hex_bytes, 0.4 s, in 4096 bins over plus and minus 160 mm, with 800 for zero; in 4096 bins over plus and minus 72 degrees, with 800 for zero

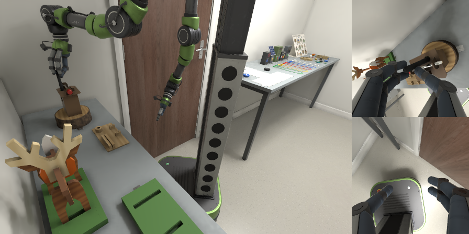R -85 660 1085, -32 95 -2, 16 7 98, 70, tips 0 -44 145, 12 43 146, -12 43 146. L -499 270 773, 3 76 -64, -4 65 76, 12, tips 0 17 146, 12 -15 147, -12 -9 147. Base. Camera 1312, 3 52 85, 100 -5 0

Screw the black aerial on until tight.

8008008008008008007118008008008008008008008008007F27F88148018E190EFF08007577BF80087D7E080085C7CC800800800
